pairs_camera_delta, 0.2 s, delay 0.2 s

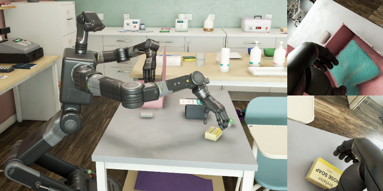R 324 129 1437, 0 95 33, 84 17 -52, 74, tips 15 2 124, 21 91 125, 4 91 125, -13 91 122, -28 92 108. L 30 -87 1892, 12 94 31, 29 -33 90, 45, tips 15 -17 124, 21 -77 125, 4 -77 125, -12 -77 122, -27 -79 109. Base. Camera 651, -1 -95 -32

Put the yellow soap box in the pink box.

R: position x=-1 y=+35 z=+12 grip=-1 thumb thumb_x=+0 thumb_y=+0 thumb_z=+0 index index_x=+0 index_y=+0 index_z=+0 middle middle_x=+0 middle_y=-1 middle_z=-1 ring ring_x=+0 ring_y=+0 ring_z=+0 little little_x=+0 little_y=+2 little_z=+0 | L: position x=+0 y=+0 z=+0 grip=-1 thumb thumb_x=+0 thumb_y=+0 thumb_z=+0 index index_x=+0 index_y=-1 index_z=-1 middle middle_x=+0 middle_y=+0 middle_z=+0 ring ring_x=+0 ring_y=+0 ring_z=+0 little little_x=+0 little_y=+1 little_z=+1 | base forward=+0 left=+0 turn_left=+0.0
